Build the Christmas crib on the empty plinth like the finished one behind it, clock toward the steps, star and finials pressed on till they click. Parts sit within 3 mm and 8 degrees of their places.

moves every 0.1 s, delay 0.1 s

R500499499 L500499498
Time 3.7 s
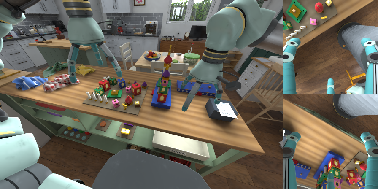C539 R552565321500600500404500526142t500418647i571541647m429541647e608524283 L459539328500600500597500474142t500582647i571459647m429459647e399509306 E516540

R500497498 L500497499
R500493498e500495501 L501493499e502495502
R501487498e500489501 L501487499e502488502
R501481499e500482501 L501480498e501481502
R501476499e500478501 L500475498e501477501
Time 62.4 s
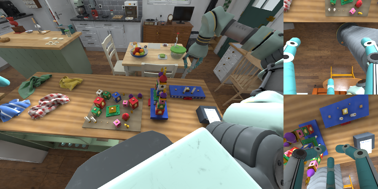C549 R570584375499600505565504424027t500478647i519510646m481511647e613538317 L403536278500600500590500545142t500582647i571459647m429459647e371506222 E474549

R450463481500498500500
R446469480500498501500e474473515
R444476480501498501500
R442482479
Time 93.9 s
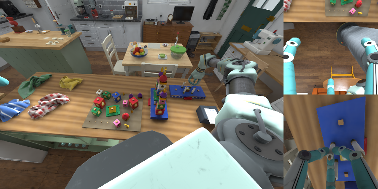C549 R611643404508599513432515428009t500488646i511506646m488506646e600562330 L403536278500600500590500545142t500582647i571459647m429459647e371506221 E474549

hold
hold
hold
Rt500511495i485491491m516491491
Rt500504498i495497497m506497497
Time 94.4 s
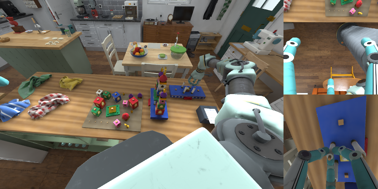C549 R611645404508599513432515428009t500488646i511506646m488506646e600563330 L403536278500600500590500545142t500582647i571459647m429459647e371506221 E474549

Rt500499500i501500500m499500500
Rt500498500i502501500m498501500
Rt500497500i502502500m497502500
Rt500496500i503502500m497502500
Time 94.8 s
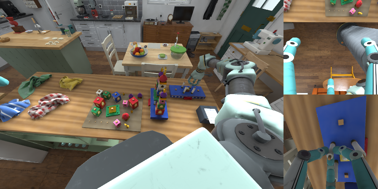C549 R610644404508599513432515428013t500486646i513507647m487507647e600563330 L403536278500600500590500545142t500582647i571459647m429459647e371506221 E474549

Rt500495500i505503500m496503500
Rm497502500
hold
hold
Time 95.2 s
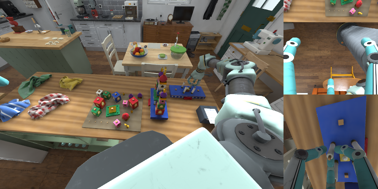C549 R610645404508599513432515428021t500481646i516509647m484509647e600563330 L403536278500600500590500545142t500582647i571459647m429459647e371506221 E474549

R499496498
R499487498e499492502
R500476498
R500468498
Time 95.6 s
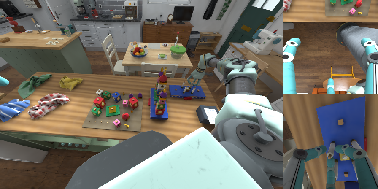C549 R610642404509599513432515428024t500480646i518510647m482510647e600562330 L403536278500600500590500545142t500582647i571459647m429459647e371506221 E474549

R499468497
R499477498
R499488498
hold
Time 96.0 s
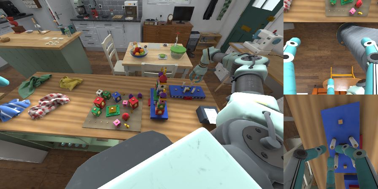C549 R610633404508599513432515428024t500480646i518510647m482510647e603556328 L403536278500600500590500545142t500582647i571459647m429459647e371506222 E474549

hold
hold
hold
Re496498504
